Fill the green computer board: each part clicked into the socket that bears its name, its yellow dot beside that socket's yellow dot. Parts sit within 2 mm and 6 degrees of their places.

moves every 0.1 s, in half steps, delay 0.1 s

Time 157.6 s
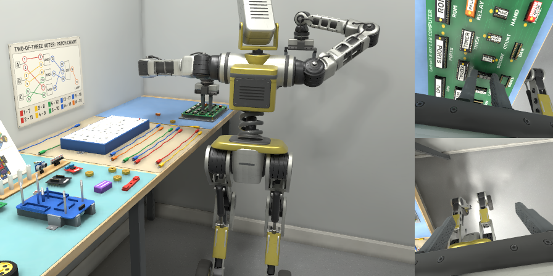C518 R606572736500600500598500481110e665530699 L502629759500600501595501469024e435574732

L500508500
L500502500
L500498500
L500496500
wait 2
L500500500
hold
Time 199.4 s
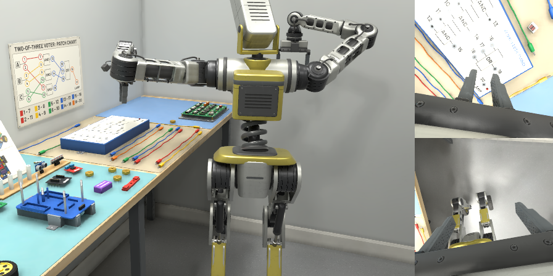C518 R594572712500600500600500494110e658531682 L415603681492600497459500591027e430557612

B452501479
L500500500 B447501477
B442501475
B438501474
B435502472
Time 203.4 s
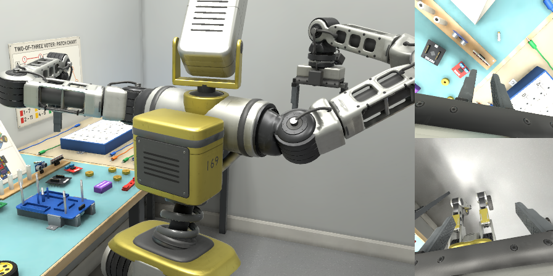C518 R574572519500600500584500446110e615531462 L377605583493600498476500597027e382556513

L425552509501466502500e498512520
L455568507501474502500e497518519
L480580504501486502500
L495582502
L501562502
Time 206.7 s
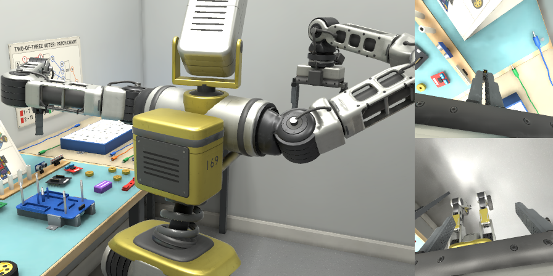C518 R573571519500600500584500446110e615531462 L366608587493600497459500591007e382557518

L624496520500544500500e500506520
L624502520501546497500e500512530
L624500520499546498500e501508537
L626500519499546498500e504510553
L627500521500546500500
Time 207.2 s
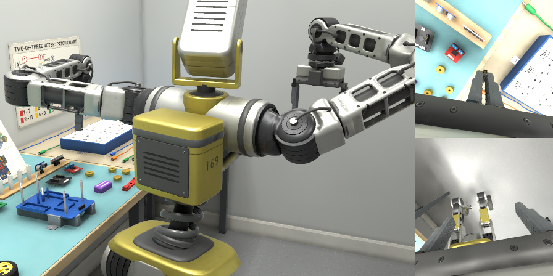C518 R574572519500600500584500446110e615531462 L398606592491600500499500600007e382557523

L625500522502546499500
L624502520499546498500
L624504520499546498500
L622510519500546500500
L608524516500542500500
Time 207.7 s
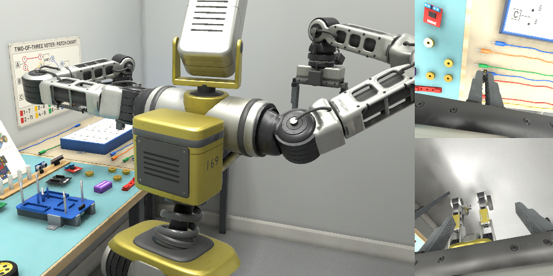C518 R574572519500600500584500446110e615531462 L432606597492600504541500591007e386561544

L589538514499536498500
L553540507499526498500
L521534504502514499500
L504518500502506499500
L500506500
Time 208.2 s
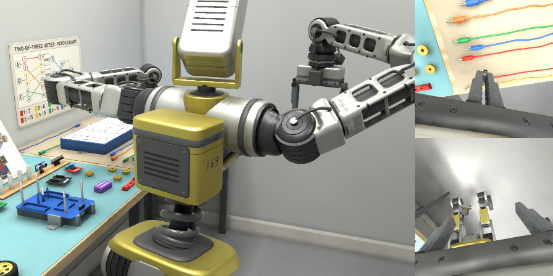C518 R574572519500600500584500446110e615531462 L451614600493600506565500576007e394565559

hold
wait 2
B501500500
B504500502
B511500506
B519500510
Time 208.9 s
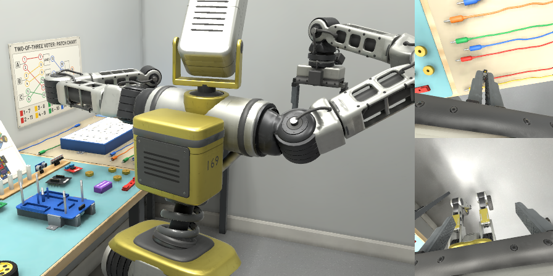C518 R574571520500600500584500446110e615531463 L452615600494600506566500575007e394565559

B527500513
B534501517
B541501521
B548501524
B554501526
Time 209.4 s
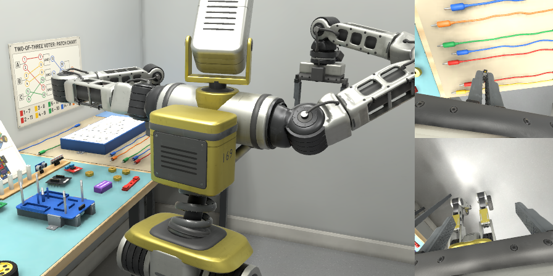C518 R579571537500600500587500451110e623531482 L453615611493600506562499579007e397565566

B558501529
B562502532
B566502534
R499500503 B569502535
B571502535
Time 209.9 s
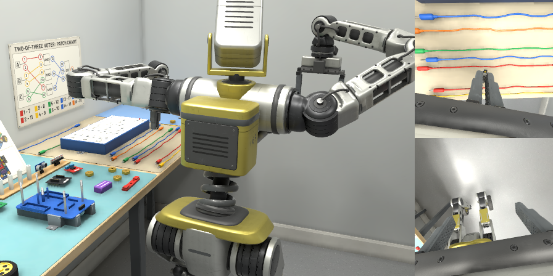C518 R588571574500600500592500461110e638531524 L454615633493600505552499585007e404565583

B572503536
B573503536
B572503536
B570502535
L499500498 B567502534
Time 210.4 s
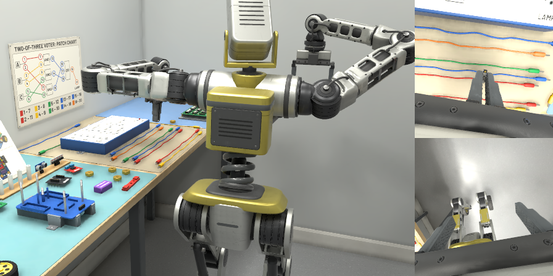C518 R592571620500600500596500474110e648531577 L452615660492600504540500591007e409565603

B564502532
B560502530
B555501528
B549501526
B543501522
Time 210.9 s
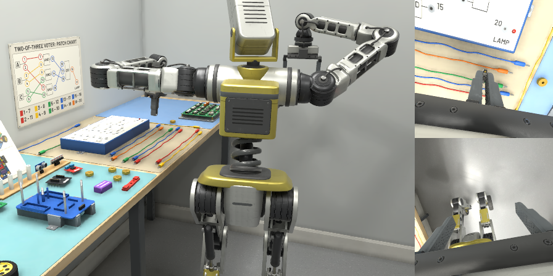C518 R591572660500600500599500485110e652531624 L447615683492600503529500596007e411565622

B537501518
R501500497 L501500502 B530500515
B522500512
B514500507
B507500503
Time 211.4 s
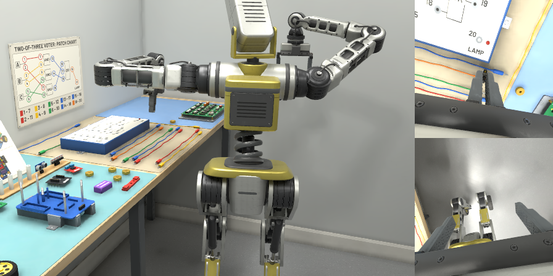C518 R589572681500600500600500492110e652531650 L443615696492600502523500597007e411565632

hold
hold
hold
hold
L515500513
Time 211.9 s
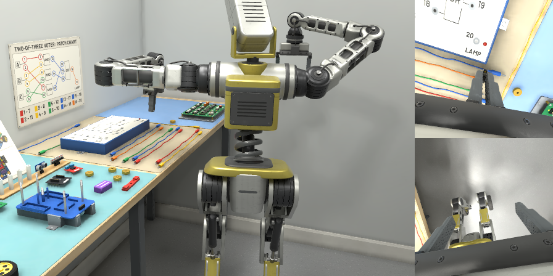C518 R588571683500600500600500492110e652531652 L443615696492600502522500597007e411565633

L532500528500502500500
L557500551
L581500570500504500500
L594502581500504500500
L599504586502504499500
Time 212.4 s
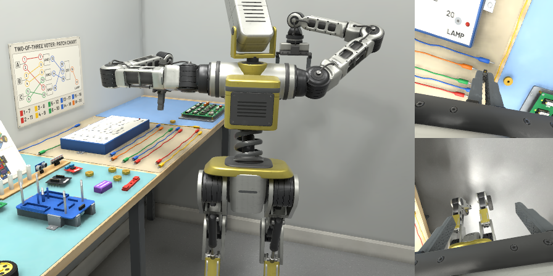C518 R588571683500600500600500492110e652531652 L454615706492600502524500597007e415570649

L599504586502506499500
L599506586
L599510586501504502500
L598512584501506502500
L587518575502506499500
